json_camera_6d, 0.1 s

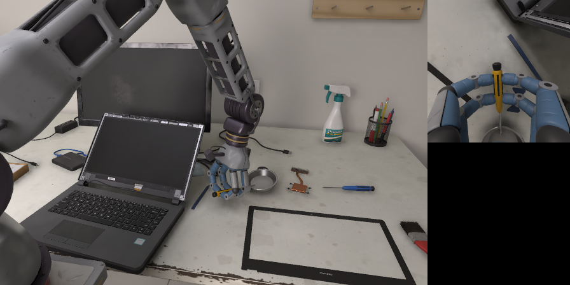R 31 144 848, -18 94 29, -57 -34 75, 9, tips 18 -14 129, 18 12 129, -18 11 128, -18 -12 129. Base. Camera 499, 1 -91 -41
{"arm": {"position": [0.031, 0.144, 0.848], "rotation": [-0.803, 0.031, -0.596, -0.569, -0.338, 0.749], "gripper": 0.009, "thumb": [0.018, -0.014, 0.129], "index": [0.018, 0.012, 0.129], "middle": [-0.018, 0.011, 0.128], "ring": [-0.018, -0.012, 0.129]}, "base": [0.000, 0.000, 0.000]}

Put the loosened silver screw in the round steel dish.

{"arm": {"position": [0.028, 0.144, 0.847], "rotation": [-0.802, 0.027, -0.597, -0.570, -0.338, 0.749], "gripper": 0.000, "thumb": [0.018, -0.006, 0.125], "index": [0.018, 0.001, 0.122], "middle": [-0.018, 0.000, 0.124], "ring": [-0.018, 0.000, 0.124]}, "base": [0.000, 0.000, 0.000]}
